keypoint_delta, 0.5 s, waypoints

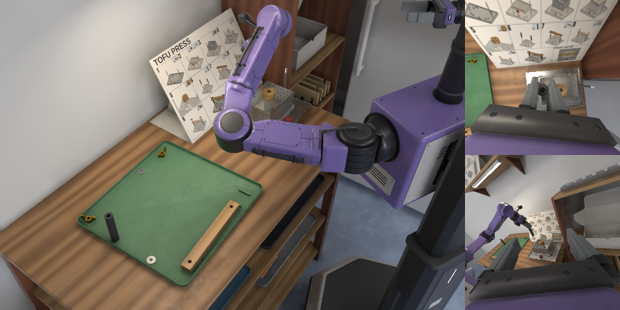R 530 677 1308, -99 7 15, 16 18 97, 94. L 53 810 1223, -29 89 36, 79 1 62, 21. Base. Camera 1055, 0 70 71, 100 0 0

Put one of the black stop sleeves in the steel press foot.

R500500500500500499500500499 L614473617505498498533499531 B500500500
